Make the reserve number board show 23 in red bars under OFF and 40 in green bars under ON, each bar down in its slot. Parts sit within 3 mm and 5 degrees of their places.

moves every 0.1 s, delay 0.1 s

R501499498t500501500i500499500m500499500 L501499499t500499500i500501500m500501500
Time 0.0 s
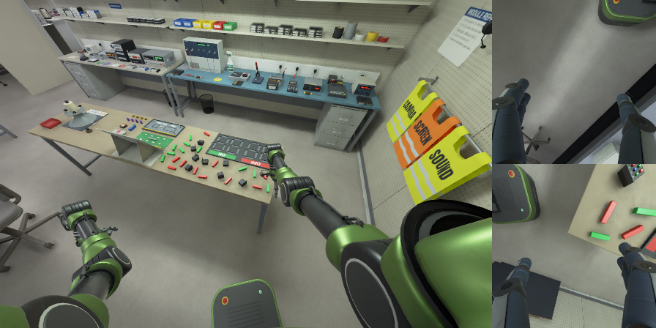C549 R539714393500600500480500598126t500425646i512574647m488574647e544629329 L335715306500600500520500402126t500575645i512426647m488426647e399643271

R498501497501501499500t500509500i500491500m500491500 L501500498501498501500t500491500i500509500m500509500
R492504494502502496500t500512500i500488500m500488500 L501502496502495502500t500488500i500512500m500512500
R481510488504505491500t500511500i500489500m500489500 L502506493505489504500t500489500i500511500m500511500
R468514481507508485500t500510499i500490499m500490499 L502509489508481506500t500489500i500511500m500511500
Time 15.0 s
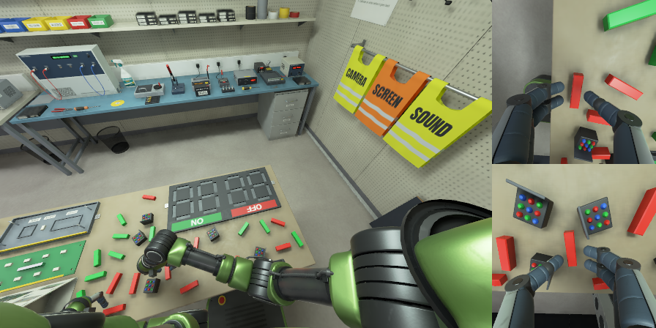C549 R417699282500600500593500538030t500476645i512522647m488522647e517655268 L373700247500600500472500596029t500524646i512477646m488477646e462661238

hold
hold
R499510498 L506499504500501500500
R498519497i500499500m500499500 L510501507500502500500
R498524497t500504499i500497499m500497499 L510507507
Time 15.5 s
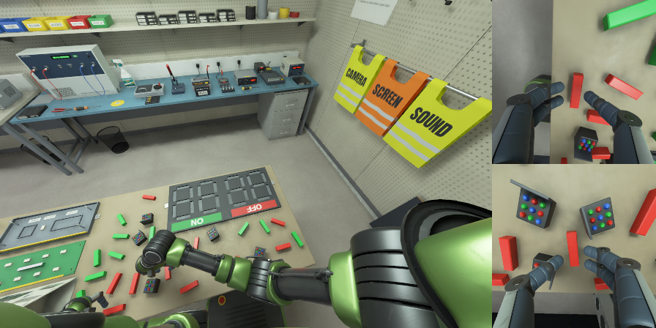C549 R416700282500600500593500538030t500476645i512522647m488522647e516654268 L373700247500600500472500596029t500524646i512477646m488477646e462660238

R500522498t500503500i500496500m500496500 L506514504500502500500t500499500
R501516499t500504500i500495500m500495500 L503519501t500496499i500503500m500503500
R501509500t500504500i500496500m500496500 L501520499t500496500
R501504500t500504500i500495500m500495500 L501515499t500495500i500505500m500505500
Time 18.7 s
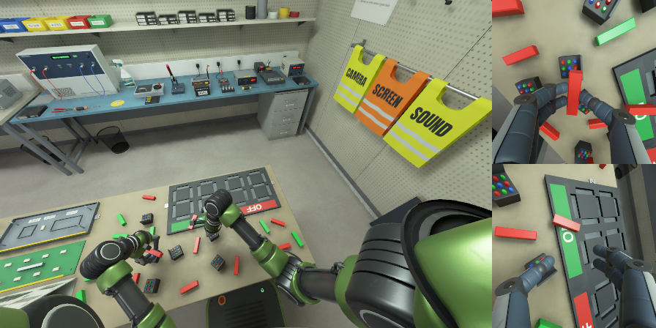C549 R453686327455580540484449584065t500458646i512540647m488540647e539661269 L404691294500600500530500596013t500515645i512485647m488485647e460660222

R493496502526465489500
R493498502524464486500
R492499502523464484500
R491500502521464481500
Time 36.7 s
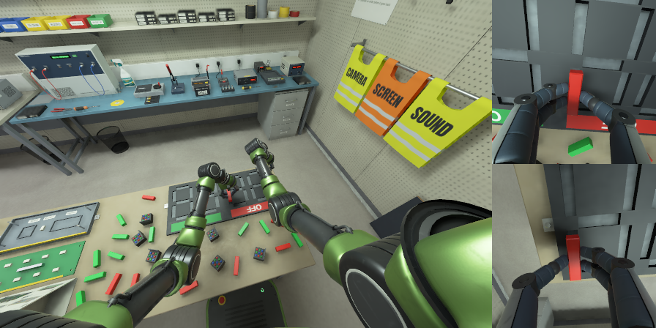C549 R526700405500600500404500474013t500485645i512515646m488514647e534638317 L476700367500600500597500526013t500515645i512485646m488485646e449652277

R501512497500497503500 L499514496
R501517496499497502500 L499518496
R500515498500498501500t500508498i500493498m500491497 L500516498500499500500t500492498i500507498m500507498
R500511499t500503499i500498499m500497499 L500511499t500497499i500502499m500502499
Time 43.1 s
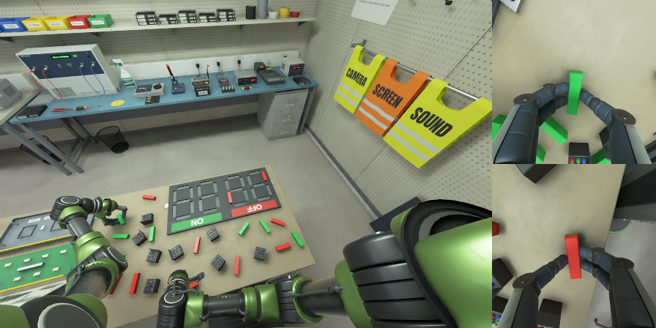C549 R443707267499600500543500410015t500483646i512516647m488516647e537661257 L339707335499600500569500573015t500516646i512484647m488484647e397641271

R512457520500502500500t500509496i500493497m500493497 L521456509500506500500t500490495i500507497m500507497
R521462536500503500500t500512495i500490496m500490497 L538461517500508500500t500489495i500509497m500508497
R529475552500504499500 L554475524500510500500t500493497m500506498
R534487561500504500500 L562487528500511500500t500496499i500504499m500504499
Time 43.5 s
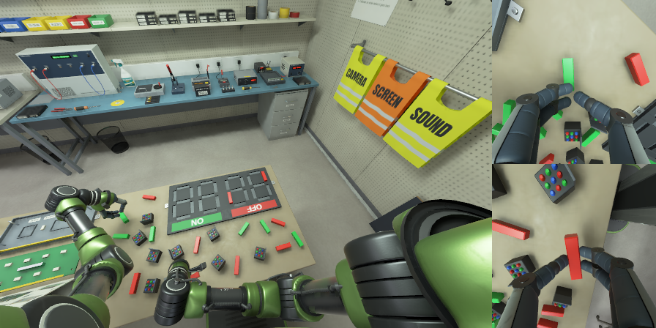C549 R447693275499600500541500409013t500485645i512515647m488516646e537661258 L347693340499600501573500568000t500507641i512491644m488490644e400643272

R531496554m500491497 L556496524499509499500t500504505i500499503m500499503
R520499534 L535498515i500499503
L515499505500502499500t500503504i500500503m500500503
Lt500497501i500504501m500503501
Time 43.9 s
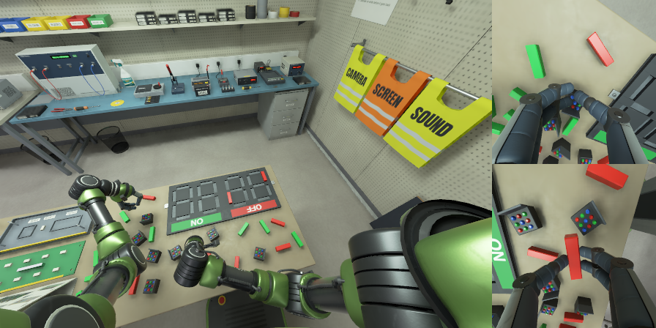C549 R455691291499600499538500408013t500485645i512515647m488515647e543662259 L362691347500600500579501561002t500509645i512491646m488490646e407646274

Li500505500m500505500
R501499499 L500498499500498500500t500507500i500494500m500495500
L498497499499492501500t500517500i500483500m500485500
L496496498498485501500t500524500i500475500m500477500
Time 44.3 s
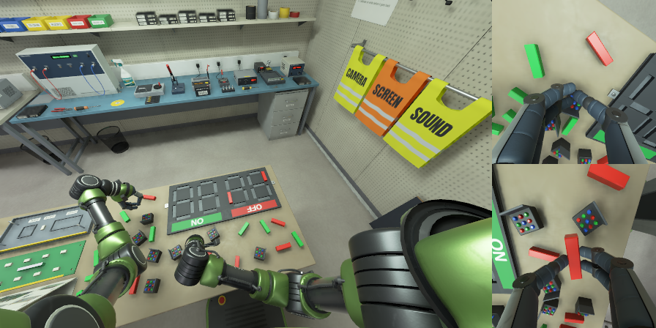C549 R455691291499600500539500408013t500485645i512515647m488515647e544662260 L363691347500600500579500561002t500510646i512492647m488491647e408646274

L493497497497480501500t500527500i500472500m500474500
L491499496497478500500t500528500i500471500m500471500
L491501496497477499500t500523499i500476499m500476499
L491502496497477498500t500514499i500485499m500484499
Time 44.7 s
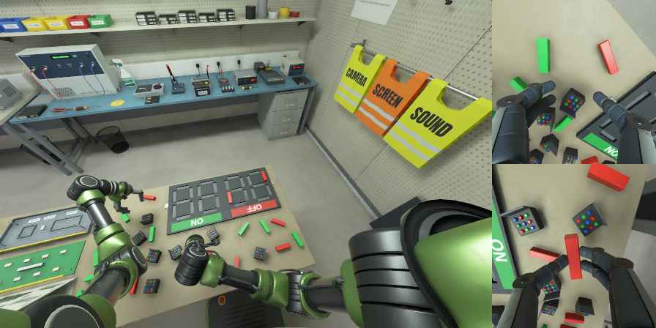C549 R455691291499600500539500408013t500485645i512515647m488515647e543662260 L360690346500600497563503578065t500542646i512460648m488461647e408647273

L491502496497476497500
L491501496497476497500
L490501496498476497500
L490501496499477497500
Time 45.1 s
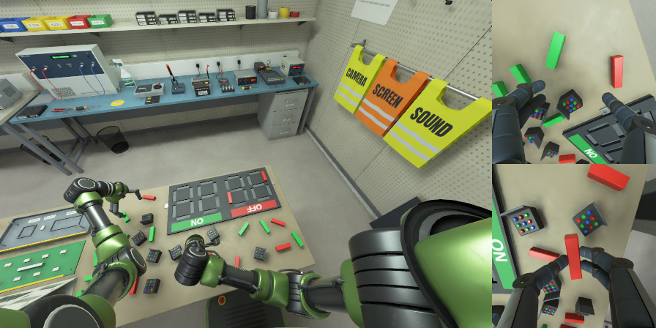C549 R455691291499600500539500408013t500485645i512515647m488515647e543662260 L357691345504600494542504591085t500551645i512450647m488450646e408647272

L491502495500477497500
L491502495500477497500
L491501496501476497500
L490501496501476497500
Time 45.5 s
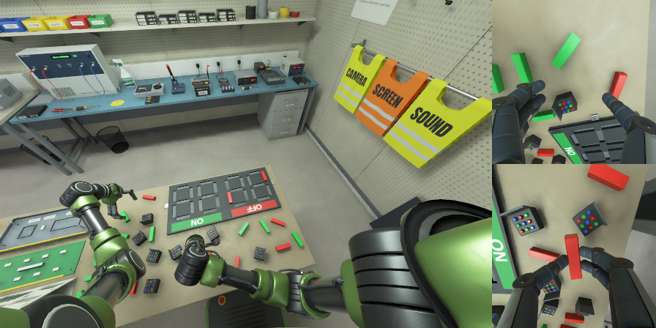C549 R455691291499600500539500408013t500485645i512515647m488515647e544662260 L353692344511599495512504599085t500552645i512449646m488450646e408648271

L490501496502476497500
L491502495502477496500
L491502495503477496500
L491502495504477496500
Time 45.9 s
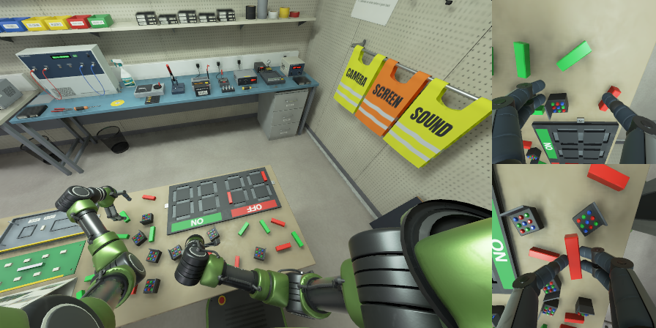C549 R455691291499600500539500408013t500485645i512515647m488515647e544662260 L350693343516599501484502599085t500552645i512449646m488450646e408649268

L490501495505477497500
L490501495505477497500
L491502495505478496500
L491503495506478495500
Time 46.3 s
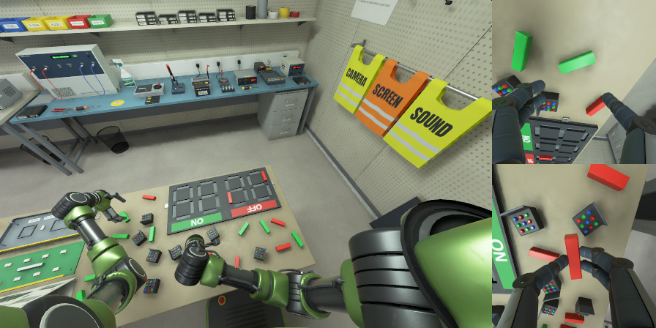C549 R455691291499600500539500408013t500485645i512515647m488515647e544662260 L346694341519598511458498591085t500552645i512449646m488450646e409651265

L491504495506479495500
L492505496505482496500
L495504497503488497500
hold
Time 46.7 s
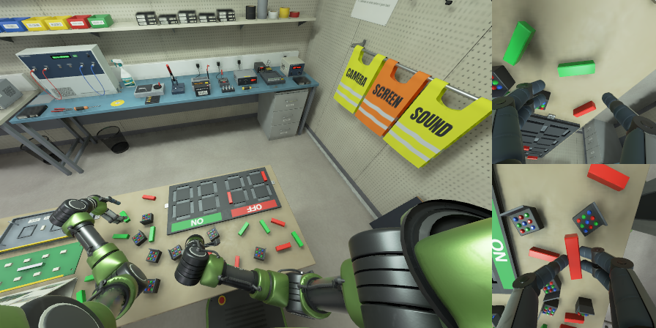C549 R455691291499600500539500408013t500485645i512515647m488515647e544662260 L343696340521595522438496578085t500552645i512449646m488450646e411652262

hold
hold
L495507496494499506500
L490516493490499510500
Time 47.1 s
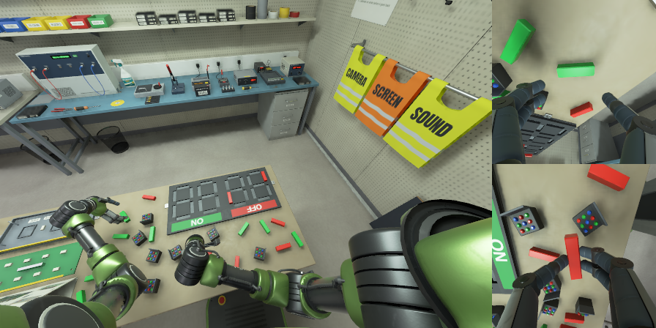C549 R455691291499600500539500408013t500485645i512515647m488515647e544662260 L342696340521595523435496576085t500552645i512449646m488450646e411652262

L491522494490499509500
L495524496
L499523499498500502500
L500521499
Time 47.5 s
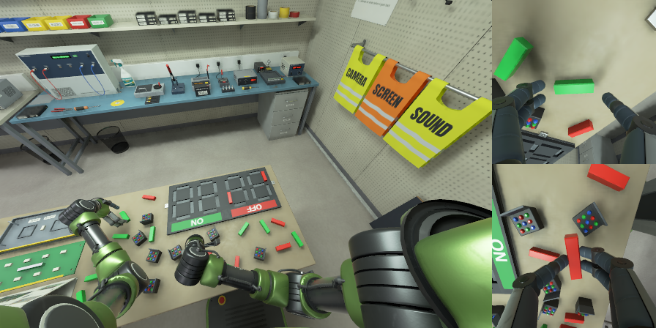C549 R455691291499600500539500408013t500485645i512515647m488515647e543662260 L339704338512598513435498576085t500552645i512449646m488450646e411652263

Rt500510496i500490496m500490496 L501515499
L501509499
hold
hold
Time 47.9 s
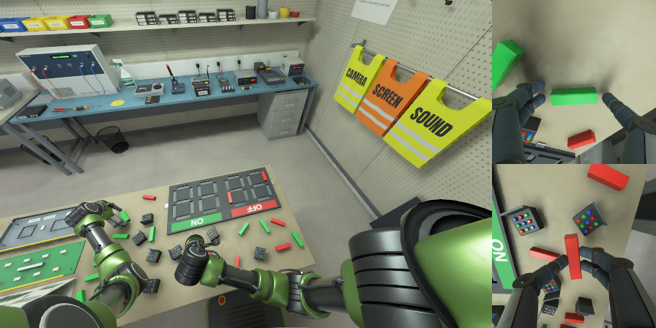C549 R455691291499600500539500408013t500485645i512515646m488515646e544662260 L339709338512598513435498576085t500552645i512449646m488450646e411652263

hold
Lt500495500i500505500m500505500
Lt500494500i500511500m500511500
Lt500494500m500506500
Lt500494500i500505500m500505500
Lt500494500i500503500m500504500
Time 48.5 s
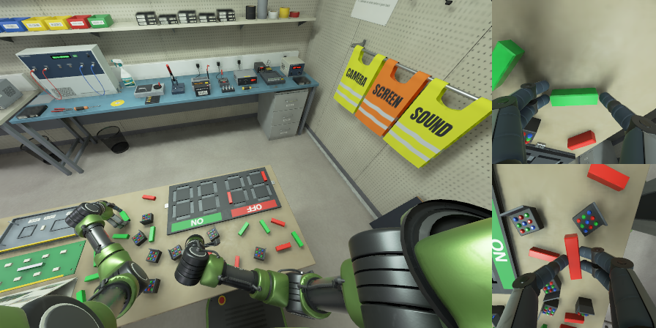C549 R455691291499600500539500408013t500485645i512515646m488515646e544662260 L339710338512598513435498576072t500547645i512457646m488457646e411652263

Lt500496500i500502500
Lt500493500i500507500m500507500
Lt500489499i500510499m500510499
L501497499501500501500t500489499m500510499
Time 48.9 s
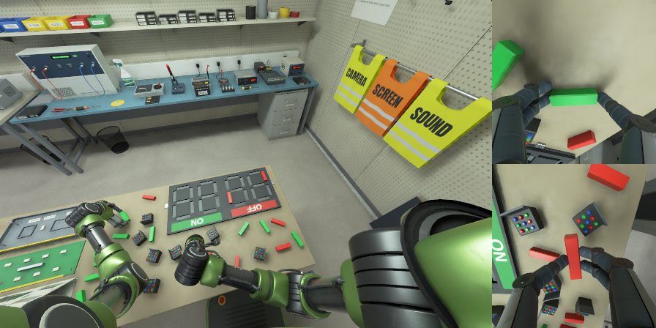C549 R455691291499600500539500408013t500485645i512515646m488515646e544662260 L339710338512598513435498576065t500542645i512461646m488459646e411652263

L502488499503500503500i500506499m500511499
L502478499505501506500t500494500i500501501m500509500
L502471499505504510500t500496500i500498501m500508500
L503470499504509512500t500498500i500497501m500507500
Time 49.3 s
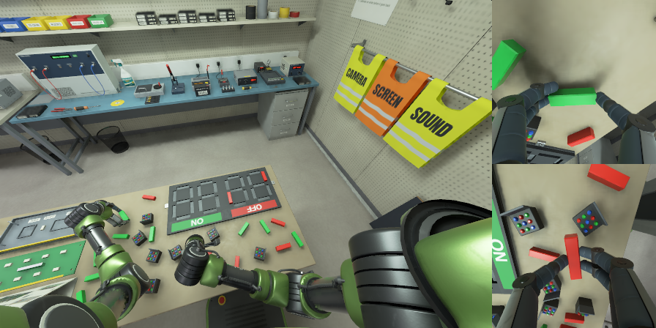C549 R456691291499600500539500408013t500485645i512515646m488515646e544662260 L339707338509598516435494576059t500540645i512469646m488458646e413653261

L503477500501514512500t500499500i500497500
L503485500498518512500i500497500m500506500
L503492500496520512500t500499500
L503495500496520512500i500498500m500505500
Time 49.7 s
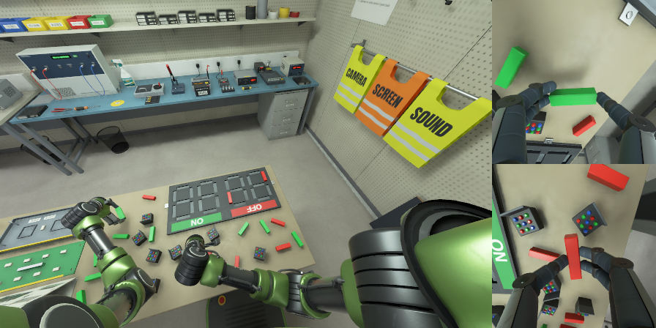C549 R455691291499600500539500408013t500485645i512515646m488515646e543662260 L339699338498598518448484584062t500541645i512466646m488458647e416655259

L503497499497520511500
L503497499497520511500m500504500
L503497499497521512500i500499500
L503498500497521512500
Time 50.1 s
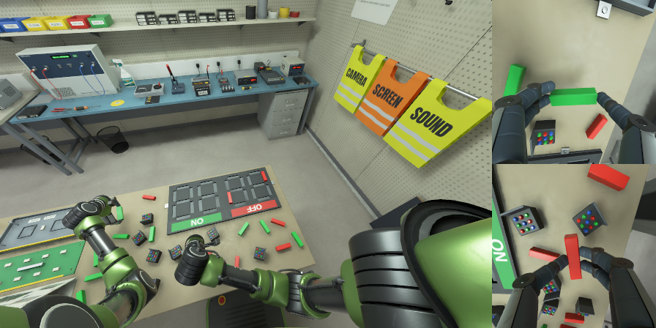C549 R455691291499600500539500408013t500485645i512515646m488515646e543662260 L340698338488598515472482594063t500542645i512464646m488459647e418656258

L503498500498521512500
L504499499499520512500t500497500m500505499
L503498499499520513500i500501500
L504499499499520513500
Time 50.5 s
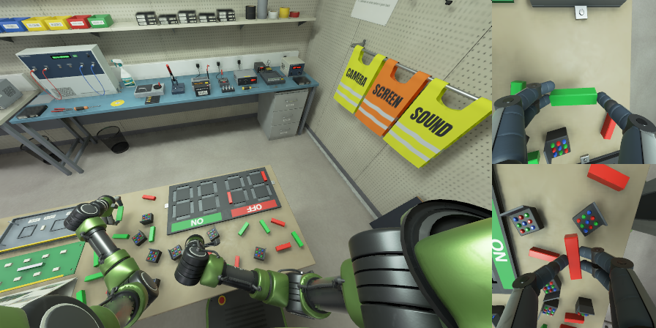C549 R455691291499600500539500408013t500485645i512515646m488515646e543662260 L340697338478596516498483599064t500542645i512464646m488459647e419656257

L503498499500520513500m500505500
L503499499501520513500
L503499498501520514500i500499500
L503499498502519514500m500504500
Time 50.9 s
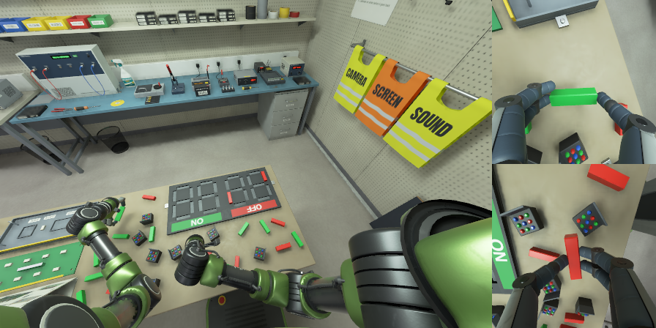C549 R455691291499600500539500408013t500485645i512515646m488515646e543662260 L341697338467592522524485596063t500542645i512464646m488459647e422658255

L503499498502519514500t500498500
L503499498503519514500
L503499499503519514500t500497500
L503499499504519515500i500501500m500505500
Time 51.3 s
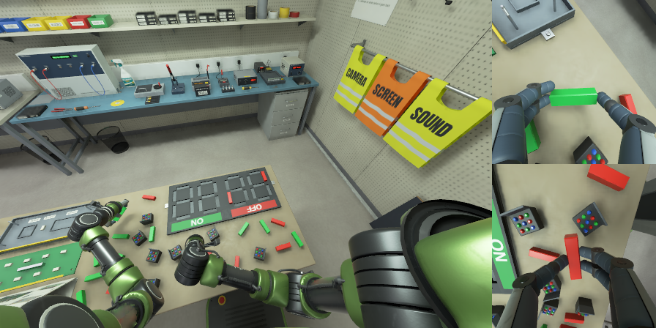C549 R455691291499600500539500408013t500485645i512515646m488515646e543662260 L341697338459585532547490587064t500542645i512464646m488459647e424659252

L503499498504519515500t500496500m500506500
L503500498505518515500
L503499498506518515500m500505500
L502500498506517515500t500497500
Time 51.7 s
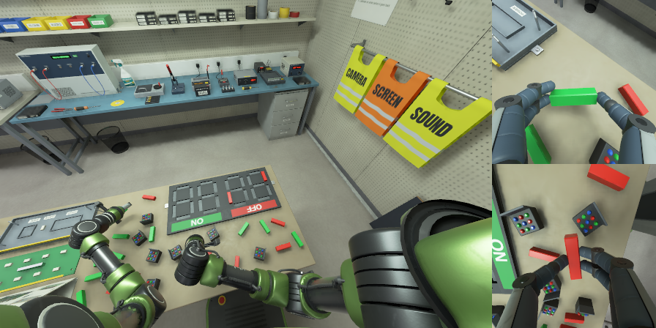C549 R455691291499600500539500408013t500485645i512515646m488515646e543662260 L342697338453576546567496574063t500542646i512464646m488459647e426660249

L503500498507517515500t500498500i500499500
L502500498508517515500m500504499
L502500498509517515500
L502501498509517515500
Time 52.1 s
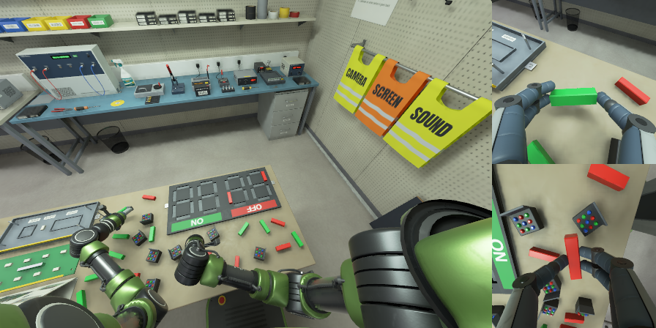C549 R455691291499600500539500408013t500485645i512515646m488515646e543662260 L342697338452563561581504559063t500542646i512464646m488459647e428660247

L502502498510516515500t500497500m500505500
L502505499510515514500i500501500
L502513499509513510500
L502522499507511506500
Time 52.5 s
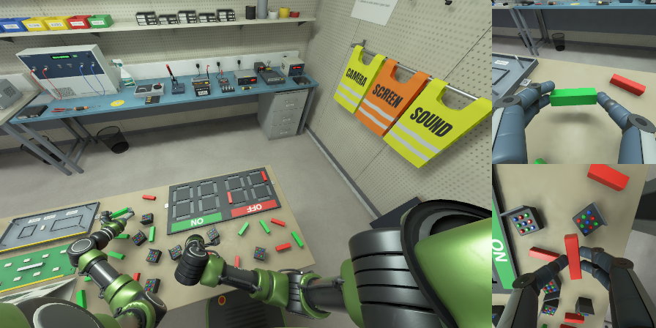C549 R455691291499600500539500408013t500485645i512515646m488515646e543662260 L343698338456547576589513544064t500542646i512464646m488459647e427660246

L501526499503507500500
L501524499499503496500
L501516499
L501510499t500498500m500504500
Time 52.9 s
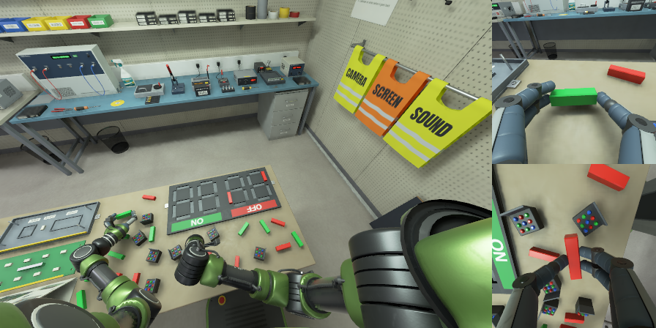C549 R455691292499600500539500408013t500485645i512515646m488515646e543662260 L343705338462541583592514536063t500542646i512464646m488459647e423659248

Lt500499500m500501500
L501501500t500501500i500499500m500499500
Lt500502500i500497500m500498500
Lt500504500i500496500m500497500
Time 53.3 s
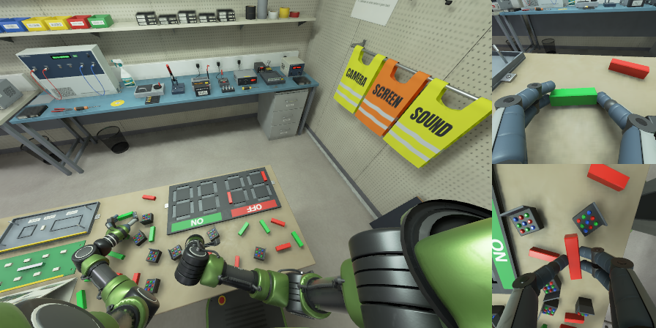C549 R455691291499600500539500408013t500485645i512515646m488515646e543662260 L343709338463543582593512535064t500542646i512464646m488458647e422659248

Lt500505500i500495500m500495500
Lt500509500i500487500m500491500
Lt500507500m500493500
Lm500496500
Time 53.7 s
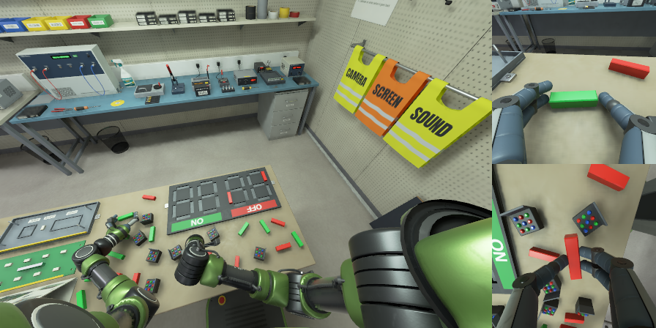C549 R455691291499600500539500408013t500485645i512515646m488515646e543662260 L343709339463544582593512535075t500548646i512458647m488453647e422659248

L501499499
L501497499
L501487499502500503500
L501476499502499505500
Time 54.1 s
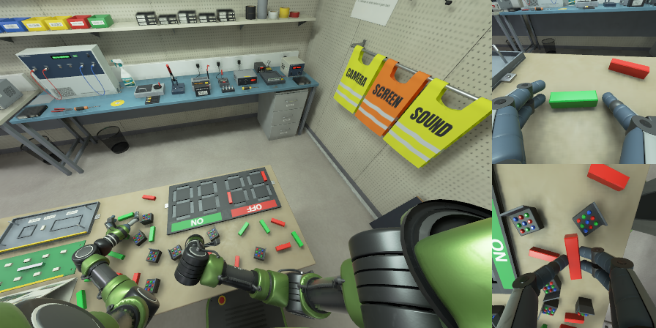C549 R455691291499600500539500408013t500485645i512515646m488515646e543662260 L343709339463544582593512535086t500552646i512450646m488449647e422659248

L502471500498495502500
L502474500492491496500
L501480501489487490500
L501486501488485487500t500497500i500505500m500503500
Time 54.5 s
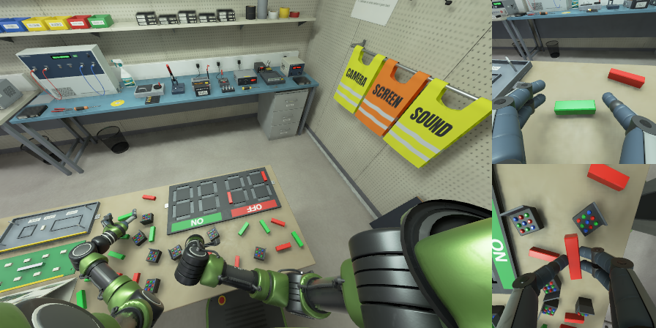C549 R455691292499600500539500408013t500485645i512515646m488515646e543662260 L343701339458545579591515539086t500552646i512450646m488449647e426660247

L501489502488484486500t500489500i500512500m500511500
L501490502488484486500t500489500i500512500
L501491502489483486500t500489500i500512500m500511500
L501492501490483487500t500488500i500512500m500512500
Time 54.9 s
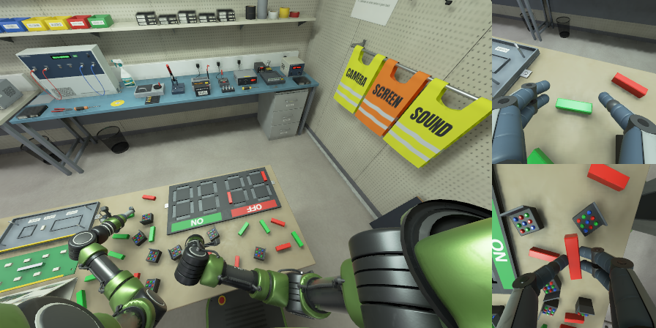C549 R455691291499600500539500408013t500485645i512515646m488515646e543662260 L343697339454562564584507554069t500544646i512458646m488457647e427660247

L501492501492482487500t500488500i500512500m500512500
L501492501492481487500t500488500i500512500m500512500
L501493501493481486500t500498500i500501500m500502500
L500493502494481486500t500494498i500504499m500505499
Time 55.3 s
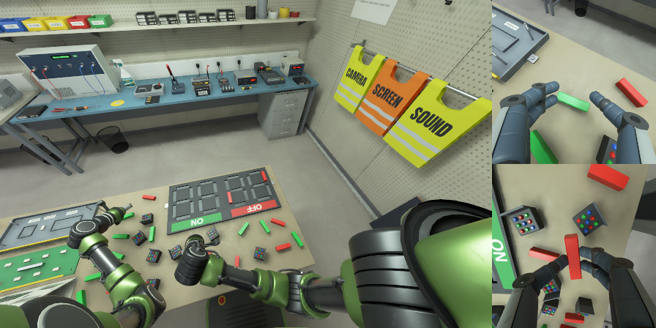C549 R455691291499600500539500408013t500485645i512515646m488515646e543662260 L343696339453574548574502567046t500532646i512470647m488468647e426659250

L500493501495480487500t500498500i500501500m500502500
L500493501495480487500t500494499i500505500m500505499
L501493501496479488500t500498501i500502501m500503500
L500493501496479488500t500497500i500502500m500503500
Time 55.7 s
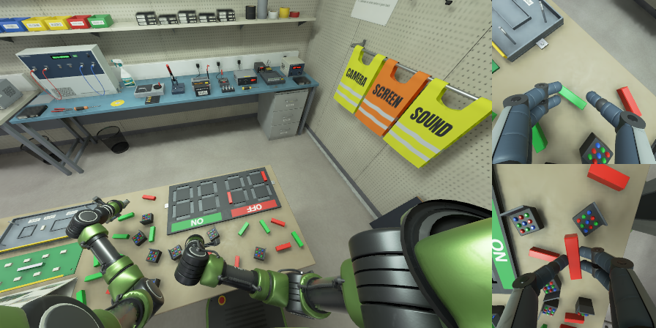C549 R455691291499600500539500408013t500485645i512515646m488515646e543662260 L343694339458585530554497584035t500526645i512475646m488474647e423658253

L500494501497479488500t500493498i500505499m500506499
L500494501498480488500t500498500i500502500m500501500
L501496500499486492500t500501500i500501500
Lt500503501i500499500
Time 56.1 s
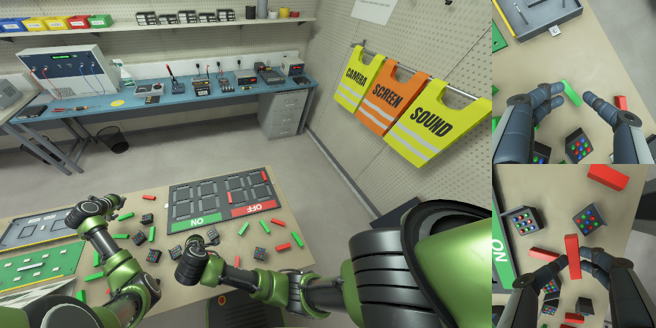C549 R455691291499600500539500408013t500485645i512515646m488515646e543662260 L343692340465592517531494595026t500521644i512478646m488478646e421657257

L501498500500498499500i500499500
hold
hold
hold
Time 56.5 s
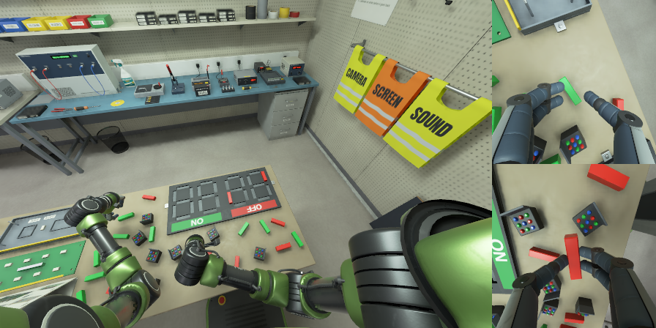C549 R455691291499600500539500408013t500485645i512515646m488515646e543662260 L343692340467593515524493597029t500524645i512478646m488477646e420657258

L501498499500493496500
L500496500500486492500
Rt500509497i500490496m500490496 L500495500500480490500
L500495500500479489500
L500495500500478489500
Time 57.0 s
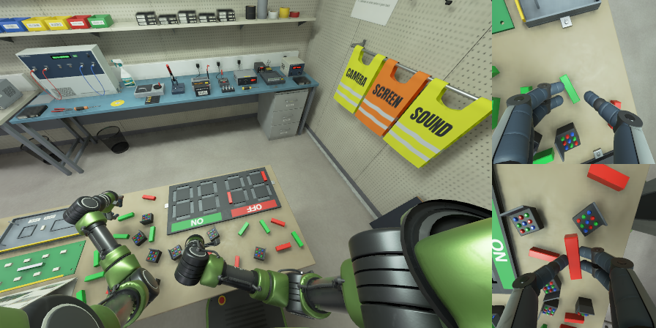C549 R455691291499600500539500408013t500485645i512514646m488515646e543662260 L343691340473596511511492599029t500524645i512477646m488477646e419656259

L500495501501478489500
L500496500502478490500
L500497500502478490500
L500500500501478490500
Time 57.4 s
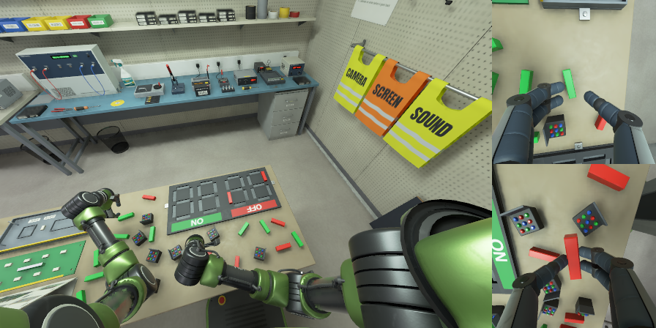C549 R455691291499600500539500408013t500484645i512514646m488515646e543662260 L343690340482598506488491599030t500524645i512477646m488477646e417655262

L500505500500480489500
L500513500498486490500
L500519500495493492500
L500517500496498495500
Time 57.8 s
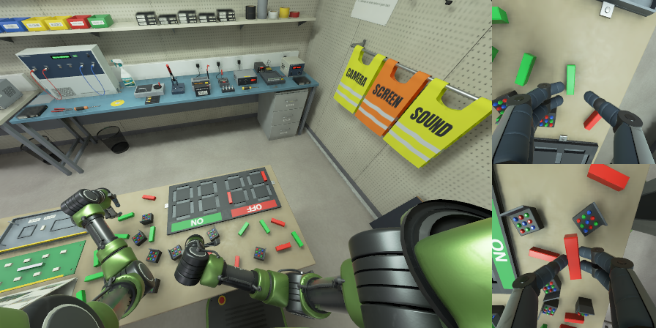C549 R455691291499600500539500408013t500484645i512514646m488515646e543662260 L342692340495600504461494592030t500524645i512477646m488477646e415653264

L500512499497500497500
L501505499
L501501499500500500500
hold
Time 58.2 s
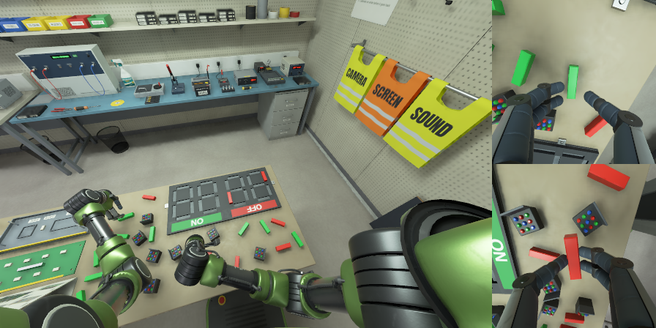C549 R455691291499600500539500408013t500484645i512514646m488515646e544662260 L342697340500600500459500591030t500524645i512477646m488477646e413652266

hold
R503500505 L501513498
R505500512500501500500 L501526496500499500500
R509500523 L502532496t500497499i500502499m500502499
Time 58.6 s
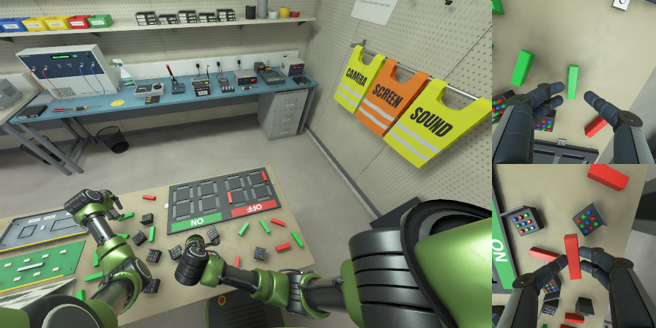C549 R455691292499600500539500408013t500484645i512514646m488515646e544662260 L342698340499600500459500591030t500524645i512477646m488477646e413652265

R512499533500502500500 L501525498t500497500i500503500m500503500
R514499540500502500500 L501516499t500496500i500504500m500504500
R515499542 L501509499t500497501
R516499543500502500500 Lt500496500i500504500m500504500
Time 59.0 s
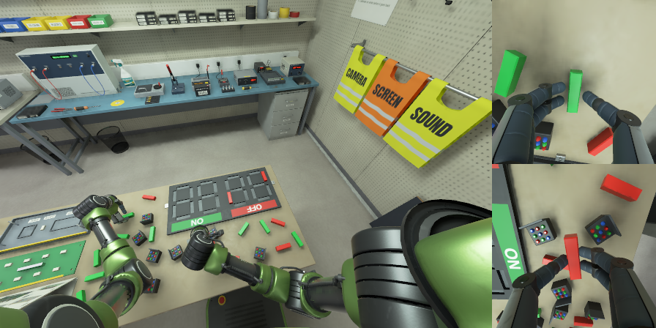C549 R459691302500600500537500407013t500484645i512514646m488515646e544662261 L342707339500600500458500591024t500521645i512480646m488479646e414652265

R516499543 L501499499t500496500i500504500m500504500
R516499543501502500500 L501493500t500495500i500504500m500504500
R516499543501502500500 L501485500500501500500t500495500i500504500m500504500
R516499543 L502471500500504500500t500501500i500499500m500504500
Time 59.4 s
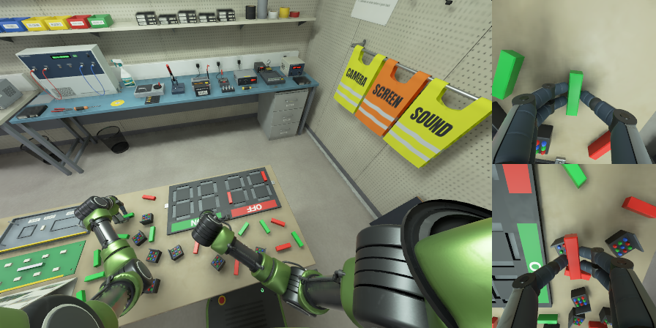C549 R463691317500600499535499406013t500484645i512514646m488515646e543662263 L342708339500600500458500591016t500517645i512484646m488483646e414653264

R515499544500502501500 L507460502500510500500t500496498i500503499m500503499
R516499543500502500500 L523456509500519500500t500492497i500506498m500505498
R516499543501502500500 L542461518500528500500t500487495i500509497m500507497
R516499543501502500500 L559474525500534500500m500508497
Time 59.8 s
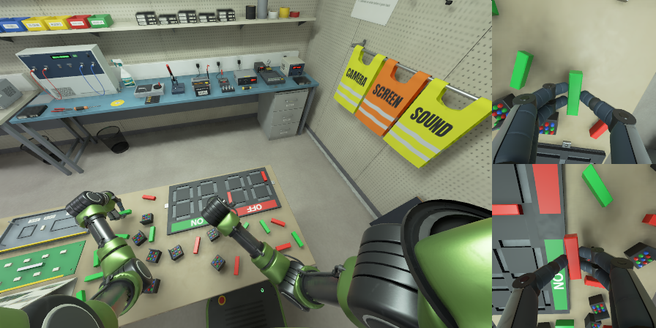C549 R468691330499600499533499406013t500484645i512514646m488515646e541661267 L344699340500600500464500593015t500516645i512484646m488484647e413652265

R516500543 L568486529500537500500i500509497m500509497
R516499544501502500500 L572495531500538499500
R516499543 L574499531500538499500
R515499543501502500500 L574500531500538499500
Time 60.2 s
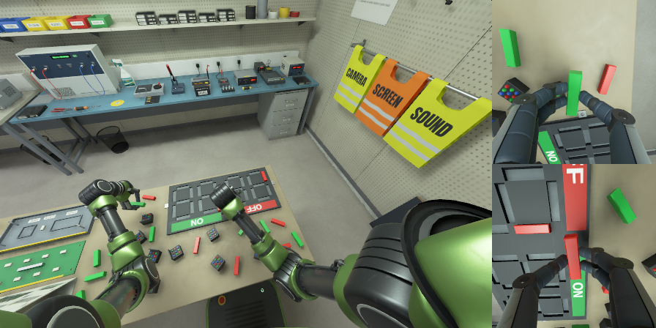C549 R473691347499600499531499405013t500484645i512514646m488515646e538660272 L365691350499600500508500600013t500515645i512484646m488484646e418653267

R515500543500502500500 L574500531500538499500
R515501543 L574499532500538499500
R516503543500502500500 L574499532500538499500
R516506542 L573500532500538499500
